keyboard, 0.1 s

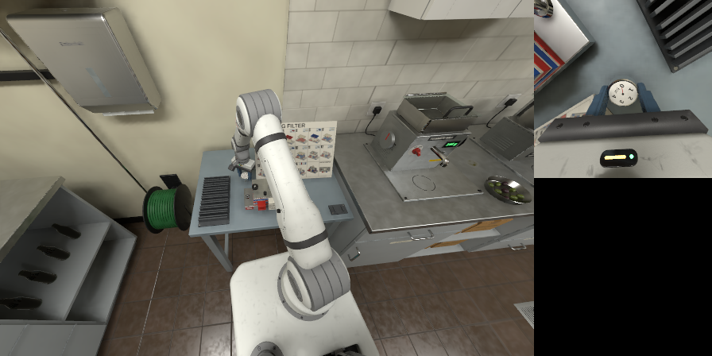R -118 737 623, 0 100 -1, -91 0 41, 48. Base. Camera 1620, 0 77 64, 100 0 0

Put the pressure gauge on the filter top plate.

> r13 x10
